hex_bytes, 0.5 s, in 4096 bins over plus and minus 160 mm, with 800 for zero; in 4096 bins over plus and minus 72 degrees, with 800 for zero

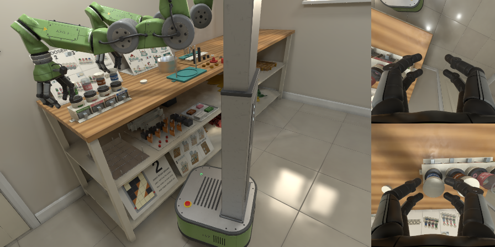R -409 304 1075, 2 100 -4, -67 -2 -75, 45, tips 19 -31 146, 18 30 146, -18 31 146, -18 -31 146. L -508 315 734, 0 100 0, -37 0 -93, 45, tips 19 30 146, 18 -30 147, -18 -30 146, -18 31 146. Base. Camera 1333, -5 53 85, 100 9 0

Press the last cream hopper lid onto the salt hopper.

65B37774E8087E47FFA3D800800800800800800800800800800800800800800800800800800A4F800800800800800800800800800800800800800800800
